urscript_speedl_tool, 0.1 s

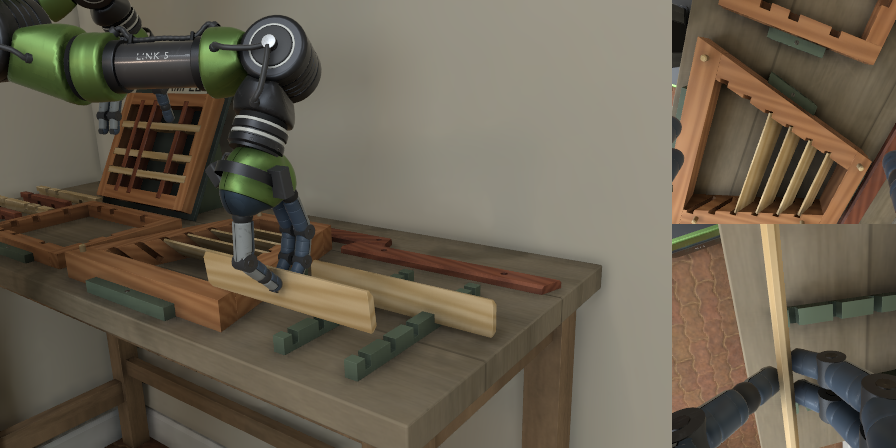R -76 248 694, 12 98 14, 64 -19 74, 4, tips 0 -10 145, 12 11 147, -12 11 147. L -339 109 1122, 0 100 1, 43 0 90, 126, tips 0 75 145, 12 -74 147, -12 -74 147. Base. Camera 356, -1 27 96, 100 5 0

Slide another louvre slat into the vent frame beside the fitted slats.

speedl(in_tool([0.137, 0.153, 0.053, -0.47, -0.02, -0.05]), a=5) # right
rq_move(255) # right
set_thumb([0.000, 0.000, 0.000]) # right
set_index([0.000, 0.000, 0.000]) # right
set_middle([0.000, 0.000, 0.000]) # right
speedl(in_tool([0.000, 0.000, 0.000, 0.00, 0.00, 0.00]), a=5) # left
rq_move(0) # left
set_thumb([0.000, 0.000, 0.000]) # left
set_index([0.000, 0.000, 0.000]) # left
set_middle([0.000, 0.000, 0.000]) # left
set_base([0.000, 0.000, 0.00])
